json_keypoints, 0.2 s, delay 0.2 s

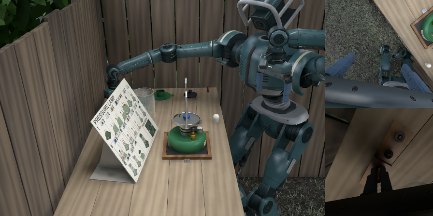R 574 -511 37, 1 0 -100, -98 -19 -1, 9. L 314 273 332, 0 0 -100, 0 -100 0, 110. Base. Camera 1272 1048 881, -48 -75 -45, -83 55 -4
{"right": {"points": [573.5, -510.5, 156.5, 588.2, -508.1, 36.6, 560.2, -513.5, 36.5]}, "left": {"points": [314.3, 273.1, 451.8, 314.3, 208.0, 331.8, 314.3, 338.0, 331.7]}, "base": [0.0, 0.0, 0.000]}

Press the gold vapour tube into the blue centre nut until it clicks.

{"right": {"points": [573.6, -510.3, 173.5, 584.2, -508.9, 53.6, 564.3, -512.7, 53.5]}, "base": [0.0, -0.1, 0.000]}
